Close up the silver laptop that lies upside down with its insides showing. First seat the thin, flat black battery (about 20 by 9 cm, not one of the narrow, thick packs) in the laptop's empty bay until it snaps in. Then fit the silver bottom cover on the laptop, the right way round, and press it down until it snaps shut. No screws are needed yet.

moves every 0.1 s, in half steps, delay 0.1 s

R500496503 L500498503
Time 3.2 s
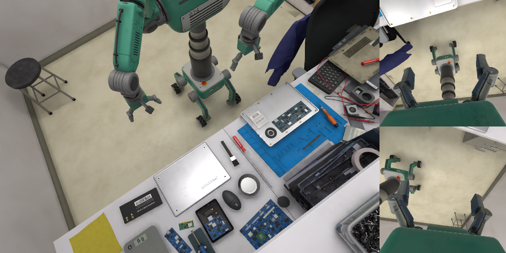C568 R429687340500600500417500444116e447594414 L536691396500600500417500444116e586636465

B503498502
B509492506
B518483513
B528475519
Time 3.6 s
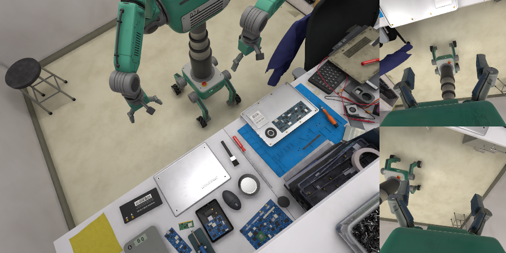C568 R433686333500600500419500442116e448595409 L539690392500600500419500442116e586636462

B537468524
L495498494 B543463529
B548460532
B550459534
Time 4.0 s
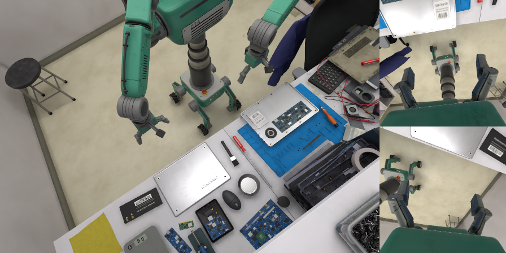C568 R442687308500600500423500436116e453595383 L544691375500600500423500436116e586636448

B552458535
B550459534
B546461531
B541465527
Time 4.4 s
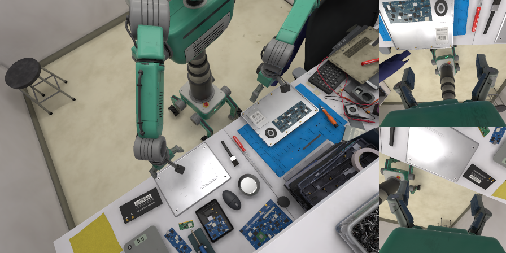C568 R459688278500600501430500429116e462595355 L553691354500600501430500429116e589636432

B534471523
B526478518
B517486511
B508494505
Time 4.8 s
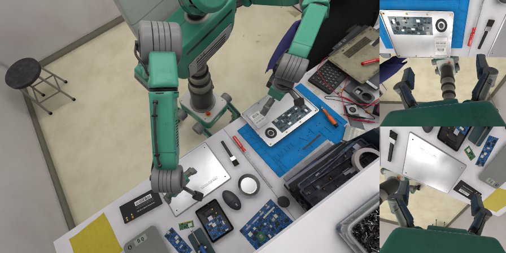C568 R469688262500600501434500425116e469594340 L560691343500600501434500425116e592635424

hold
hold
hold
hold
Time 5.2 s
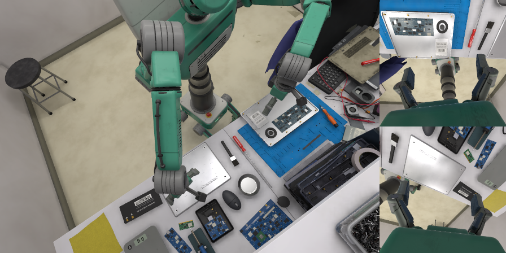C568 R471687263500600500434500425116e470594340 L561690344500600500434500425116e592635424

hold
hold
hold
hold
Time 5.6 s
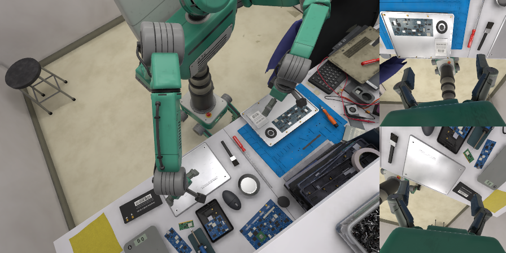C568 R470687262500600500434500425116e469595339 L560691343500600500434500425116e591636423

hold
hold
R500500506
R501506507504496502500
R502516511508492500500
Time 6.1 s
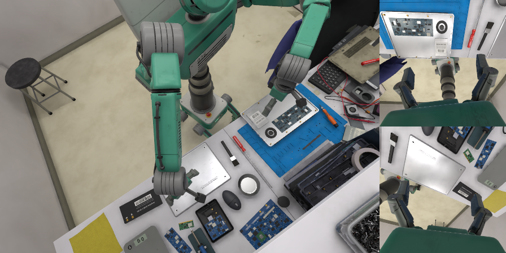C568 R470688262500600501435501424116e469595338 L560691343500600500434500425116e591636423

R504528516513488502500e487512465
R503538521517484501500e482514460
R505546526521480502500e481518452
R506552533524476502500e477522445
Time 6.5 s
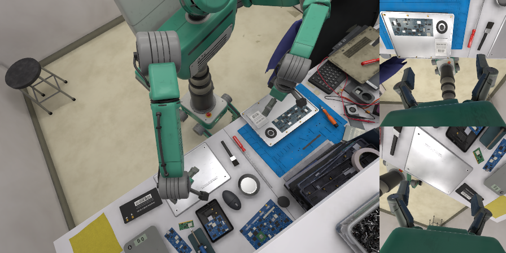C568 R471696266497599513443510418116e466597331 L560691343500600500434500425116e591636423

R507556537527470500500e473526441
R508560541530466497500e469534433
R508560541530464497500e463540430
R508560544531462496500e458544427
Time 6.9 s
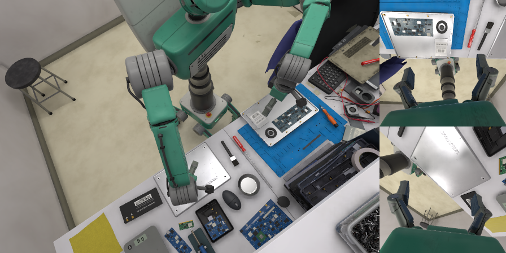C568 R473711275491593535467530410116e459603319 L560691343500600500434500425116e591636423

R508556544530460491500e452550427
R507552543529458487500e448556428
R507548540529456484500e442564428
R508544533526454481500e437570431
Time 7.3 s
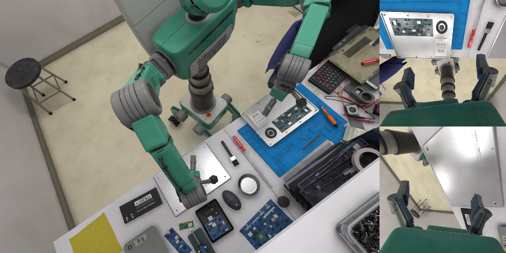C568 R474722282487586549495549413116e448613305 L560691343500600500434500425116e591635423

R507540526521456478500e432576438
R505536517517458477500e427580444
R503528506511460474500e423582451
R500524494507462472500e421584458
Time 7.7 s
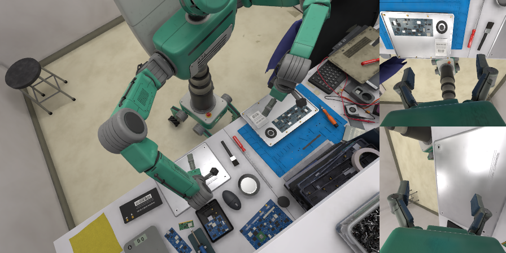C568 R475730285484582555530558424116e433628293 L560691343500600500434500425116e591635423

R496522484503468470500e419586468
R490518474497472470500e417588478
R482512462490478471500e414584489
R472508452487482474500e412584499
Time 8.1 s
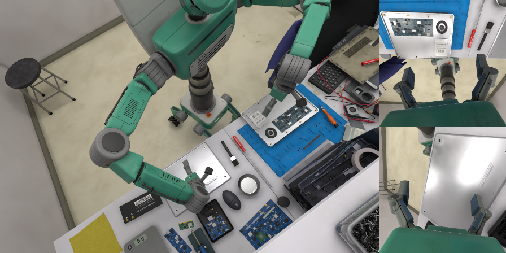C568 R473734279490585551557547433116e414646289 L560691343500600500434500425116e591636423

R463506445483488478500e415582508
R449504438480492481500e417578516
R438500435477498483500e420570525
R424498434475502488500e425562531
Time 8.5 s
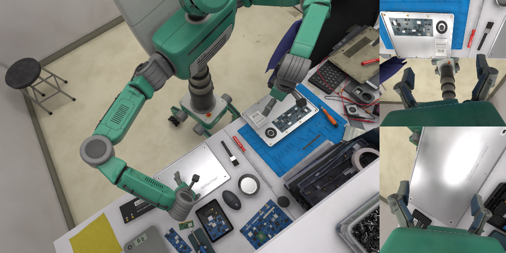C568 R463736266500592539567528431116e396663292 L560691343500600500434500425116e592635423

R414496435475506490500e429554535
R405494441475508496500e436550540
R396492446476512500500e439546540
R393490454479514503500e444538543
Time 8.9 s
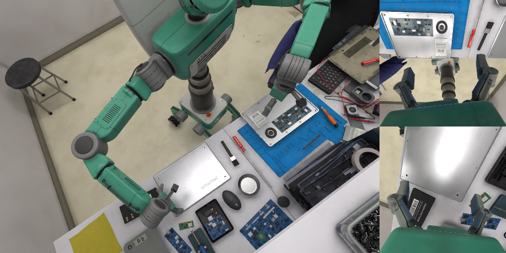C568 R443735252507597522563513424116e380674301 L560691343500600500434500425116e592636423

R391488461480514505500e451528542
R392488471481514506500e457526542
R398486480483514508500e461522541
R409486486485514508500
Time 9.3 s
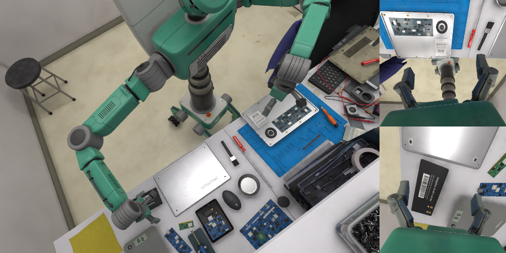C568 R420734245505600508554504416116e370681312 L560691343500600500434500425116e592636423

R420488492490512507500
R434488496493510507500
R448490499493508507500
R465492500496506504500
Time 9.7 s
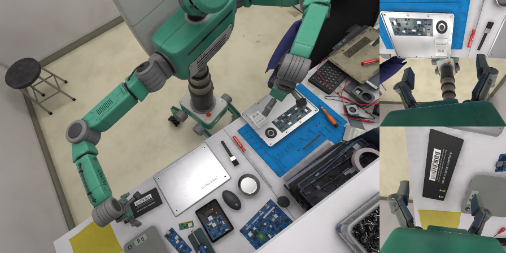C568 R405732243501600501547500412116e365684318 L560691343500600500434500425116e592636423

R480494502497504503500
hold
R500496503
hold
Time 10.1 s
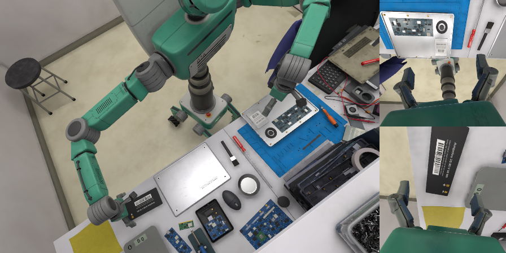C568 R402732243500600500546500411116e364685319 L560691343500600500434500425116e592636423

hold
hold
hold
R501494504
R500492506
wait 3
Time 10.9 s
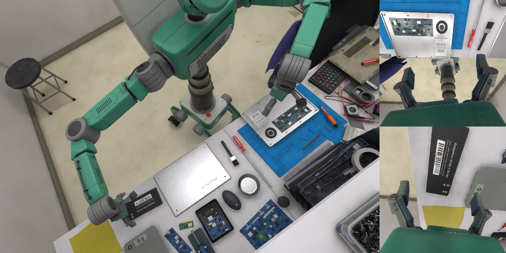C568 R402731243500600500546500411116e364685319 L560691343500600500434500425116e592636423

R504528507500500500479 L523498519500502500500
R505560512 L549498536500506500500
R505574514 L573496550500508500500
R505570514 L580496555500508500500
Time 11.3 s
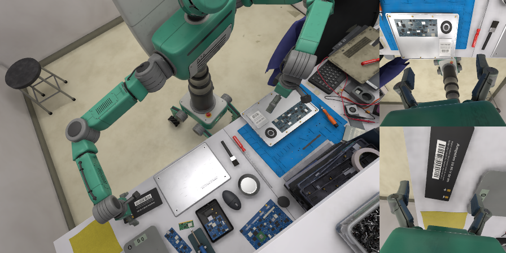C568 R403742244500600500546500411116e363685320 L569691349500600500431500427116e598636430

R502562511 L578498553500508500500
R501552507 L569498548500508500500
R500538503 L556498541500508500500
R499528501 L542498532
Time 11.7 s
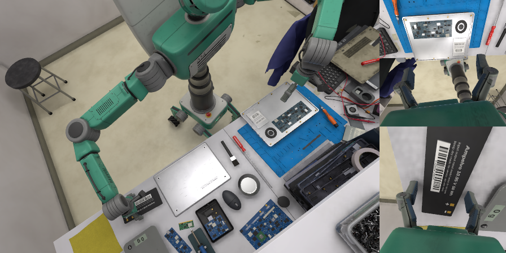C568 R404754246500600500546500411095e364685320 L583691359500600500427500432116e606637442

R499514501 L525498518
hold
hold
hold
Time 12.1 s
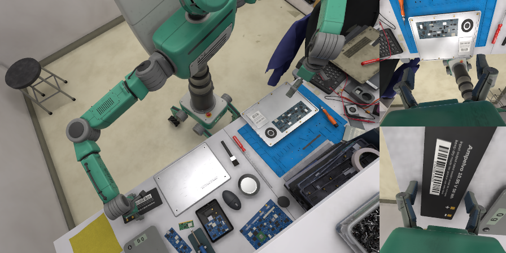C568 R404754246500600500546500411095e364685319 L587691361500600500427500432116e607638444

hold
hold
L497494500
L497494500500502500500
hold
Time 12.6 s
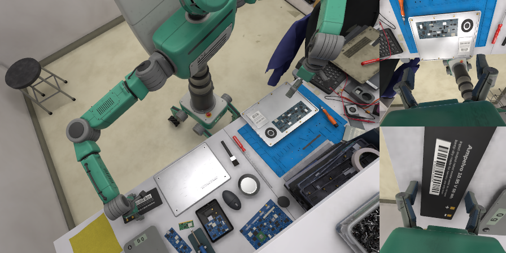C568 R404754246500600500546500411095e364685319 L587690361500600500427500432116e607638443

hold
R499500501
R499492501500500500490
R499490501500500500470
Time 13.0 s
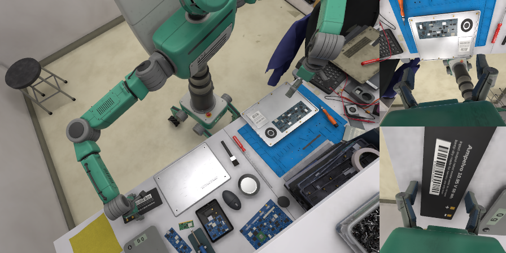C568 R404754246500600500546500411095e364685319 L586690361500600500426500433116e607638443

hold
hold
hold
hold
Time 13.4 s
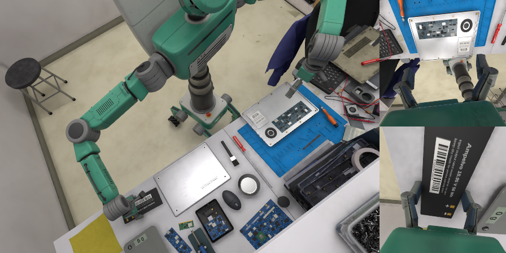C568 R404754245500600500546500411081e364685319 L586690360500600500426500433116e607638444

R501496504
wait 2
R500478503 L527496521500502500500
R500458503 L555496539500506500500
R501434504 L581498556500508500500
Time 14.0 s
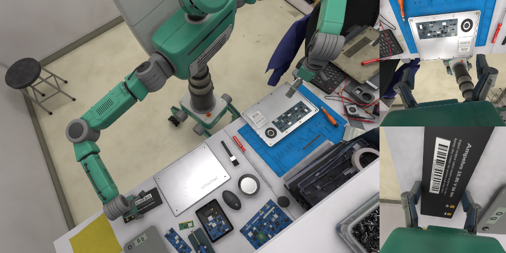C568 R403752245500600500546500411081e363685320 L590690363500600500425500433116e610638448

R507420507 L591498563500510500500
R522416518 L595498565500510500500
R544420533 L592498565500510500500
R569444548500498500500 L588498561500510500500
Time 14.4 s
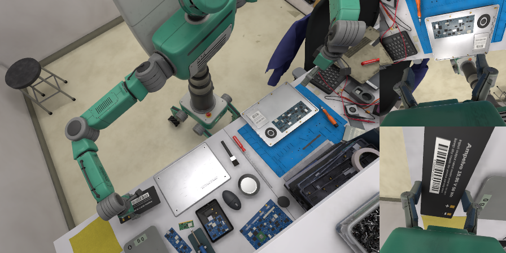C568 R406737248500600500546500411081e362685321 L608690375500600500421500439116e616641462

R585468560 L580496555500510500500
R592486565 L565498544501508499500
R593492566501498499500 L548498535500506497500
R592496568 L527496521
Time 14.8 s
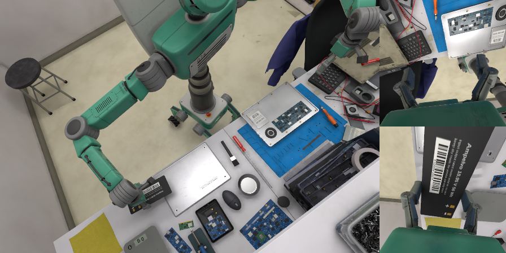C568 R424731260499600499547500411081e364683319 L624690385500600500417500444116e618643471

R592496568501498499500
R592494568501498499500 L500498503500500500500
R593494566501496499500
R593494569 L497498503
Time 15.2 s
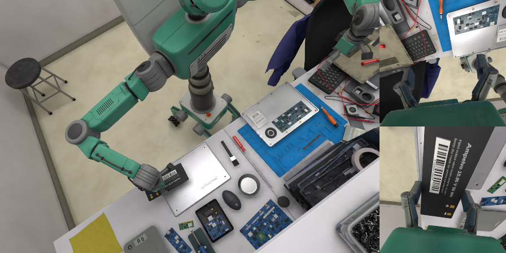C568 R443731273499600499548500412081e369680312 L626690387500600500416500445116e618644472

R593494569
R593494569500498497500
R593494569
R596494569501498499500
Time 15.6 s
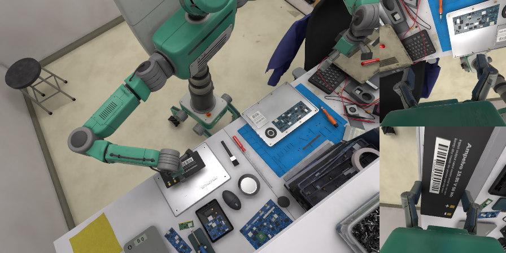C568 R462731287499600499549499413081e381673301 L626690387500600500416500445116e618643472

R595494568501498499500
R593494569501498499500
R593494569501498499500
R593494569501496499500
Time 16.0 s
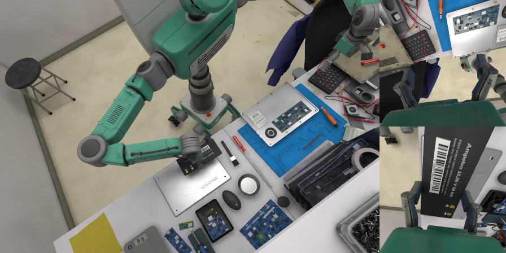C568 R481731301499600499550500414081e402664289 L626690387500600500416500445116e618643472

R595494568
R595494568
R592494568e627476484
R592494568500498497500e626484493
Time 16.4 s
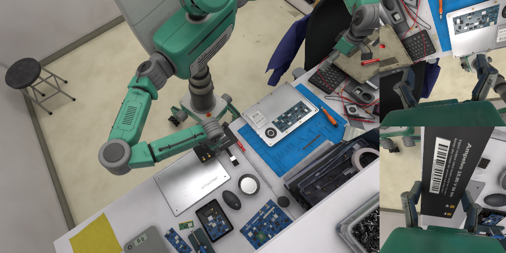C568 R501730315499600499552500414081e428656284 L626690387500600500416500445116e618643472

R595494568e630486503
R595494568501498499500e626486510
R593494569501498499500e624490520
R596494569e619492527
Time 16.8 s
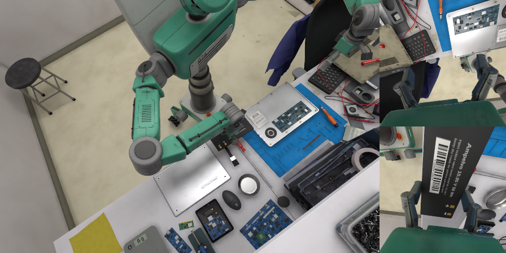C568 R520730328499600500553500415081e454653286 L626690387500600500416500445116e618643472

R595494568500498497500e616496535
R592494568e606500539
R592494568501496499500e604504546
R593494566e601508551
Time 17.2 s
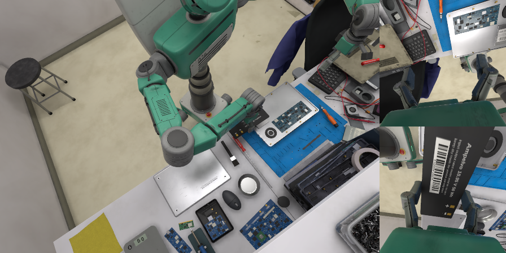C568 R539730342499600499554500416081e478653294 L626690387500600500416500445116e618643472

R593494566500498497500e595508557 L499496501
R590496566e588510561
R590494566500498497500e585514566
R589494562e579516569
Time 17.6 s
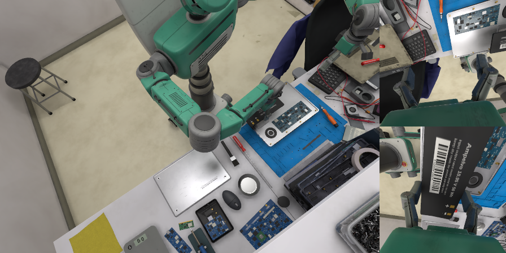C568 R559730356499600500555500417081e497654307 L626690387500600500416500445116e618643472

R584498559500498497500e571518568
R570510550
R555522539
R537536526
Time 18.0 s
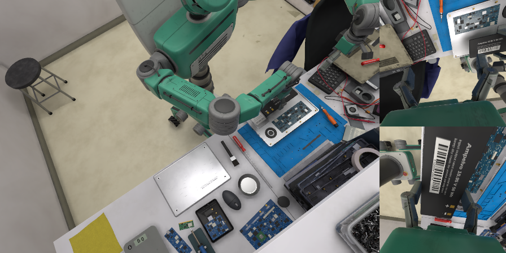C568 R575731368499600499557500418081e509658321 L627690387500600500416500445116e618643472

R523542517
R512546508e516542515
R504542502501498499500
R500532500
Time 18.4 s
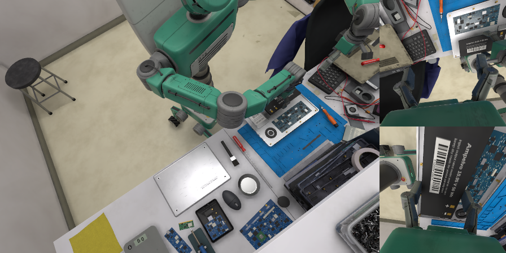C568 R580741371499600500557500418081e513665324 L626690387500600500416500445116e618643471

R497520500
R497506500
R497498500
hold
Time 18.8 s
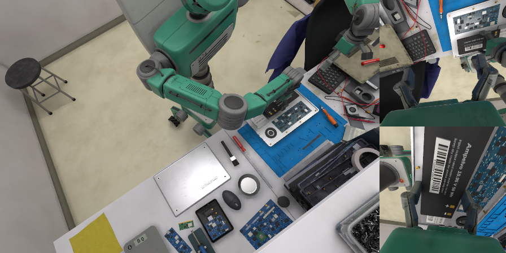C568 R580746371499600500557500418081e513667325 L626690387500600500416500445116e618643471

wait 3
R494496497
L494496500
hold
R497494500
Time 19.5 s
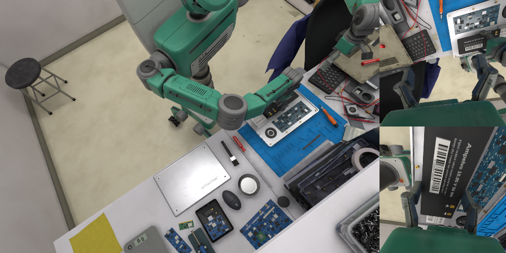C568 R580746371499600500557500418081e513667324 L626690387500600500416500445116e618643471

hold
hold
R501502504
R508512509500502497500
R508516512
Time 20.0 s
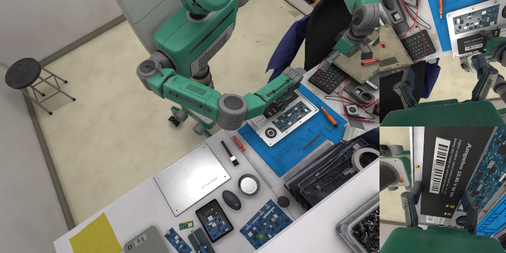C568 R580747371499600500557500418081e514667325 L626690387500600500416500445116e618643471

R504514507
R499510501500500500500
R497508500
R497508500
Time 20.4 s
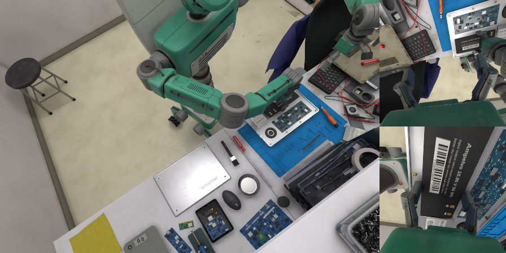C568 R582750373500600500557500418081e515669327 L626690387500600500416500445116e618643471

R497506500
R497506500
hold
hold
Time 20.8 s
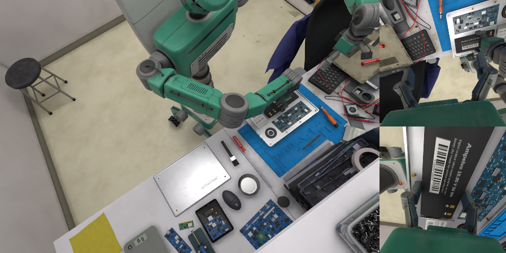C568 R582751373500600500557500418081e515669327 L626690387500600500416500445116e618643471

R497500500
R497492500
hold
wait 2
R499494501500500500510
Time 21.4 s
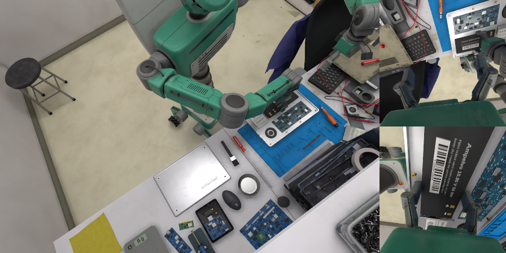C568 R581751373500600500557500418081e515669327 L626690387500600500416500445116e618643471

hold
hold
hold
hold
L497496500
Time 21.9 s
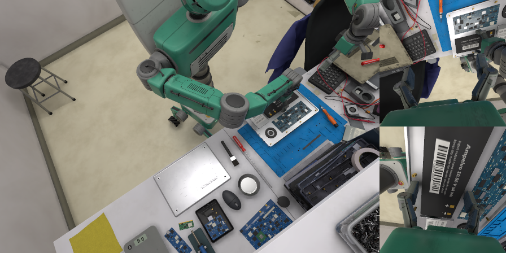C568 R582750373500600500557500418092e515669327 L626690387500600500416500445116e618643471

hold
hold
R496468498e496492496
R490440492500502500500e492478488
R471422477500510500500e476460468
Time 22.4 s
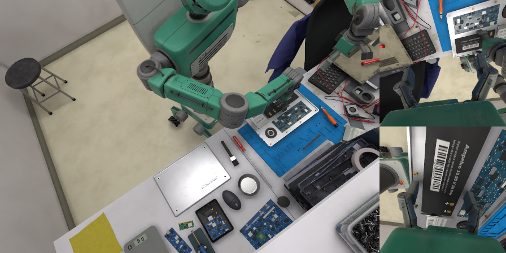C568 R581745372500600500556500417092e514666326 L626690387500600500416500445116e618643471

R448424461500520500524e458450449
R430434445500528500500e442454434
R419450436500530500500e435462432
R414468430500534500500e425468430
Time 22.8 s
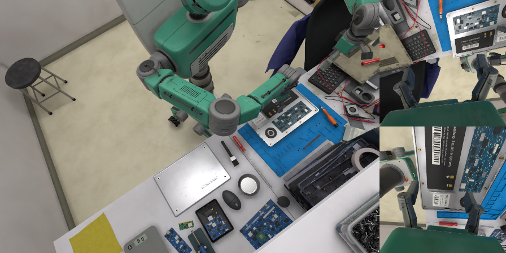C568 R568732362501600500541499409092e502656312 L626690387500600500416500445116e618643471

R411480430501536501500e421476434
R410490428501536501500e419488438
R408496427500536503500e413490441
R408500427500536503500e410492446
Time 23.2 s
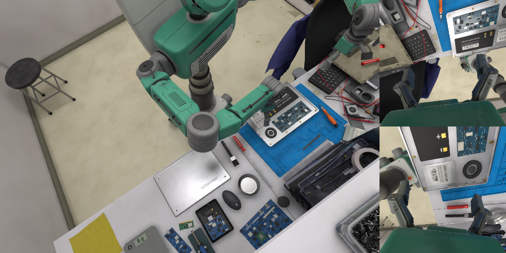C568 R550729347501600500516500401116e484651298 L626690387500600500416500445116e618643471

R408500427500536503500e407496452
R410498428501536501500e400500456
R410498428500536500500e397502461
R408498427499536501500e391502467
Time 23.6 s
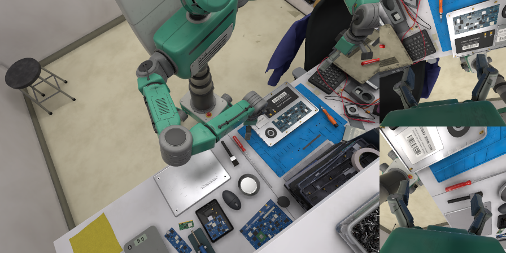C568 R532729331501600500490500400116e462650289 L626690387500600500416500445116e618643472

R408500427500536503500e389506474
R410500428500536503500e386514479
R410498428499536501500
R410498428499536501500
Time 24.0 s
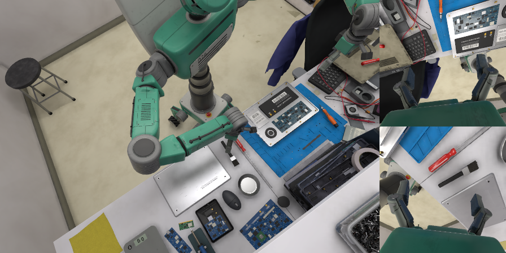C568 R514729316500600500465500406116e438652284 L626690387500600500416500445116e618643472

R411498430500536500500
R413498428501536501500e389530509
R411498430500534503500e392536515
R411498427499536501500
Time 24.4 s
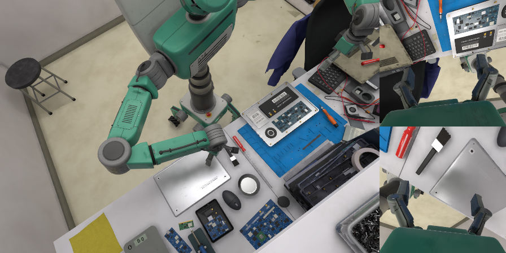C568 R495729301501600501442501418116e413658286 L626690387500600500416500445116e618643472

R411498430499536501500
R417498433499534501500
R424496437499530501500
R436496448500526503500
